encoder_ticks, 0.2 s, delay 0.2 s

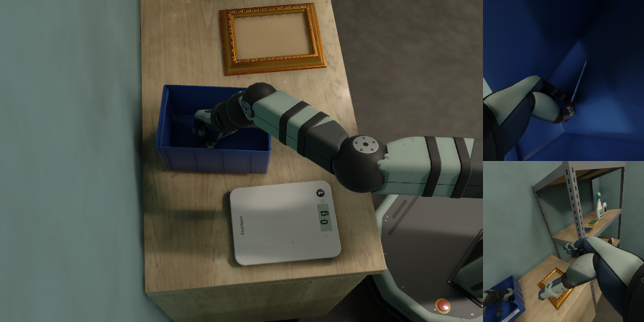R joints 143 54 80 136 54 16 46, 455 -68 415, 35 84 -42, 93 -38 2, 81, tips 13 -10 103, 18 89 104, 3 90 105, -11 90 102. L joints 90 43 70 56 45 10 -110, 637 429 18, -1 53 -85, -90 37 24, 3, tips 13 -27 104, 14 -48 105, 5 -38 53, -9 -36 47. Torso joints 738. Camera 239 761 1059, 27 -31 -91, -77 -64 -1
3679,2658,2964,3592,2659,2234,2570,81,13,-10,103,18,89,104,3,90,105,-11,90,102,3068,2537,2847,2688,2560,2160,793,3,13,-27,104,14,-48,105,5,-38,53,-9,-36,47,738

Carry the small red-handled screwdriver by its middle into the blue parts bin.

3679,2658,2964,3590,2659,2233,2569,81,13,-10,103,18,89,104,3,90,105,-11,90,102,3066,2535,2846,2685,2561,2157,792,5,13,-26,104,14,-49,105,5,-38,54,-9,-36,47,738
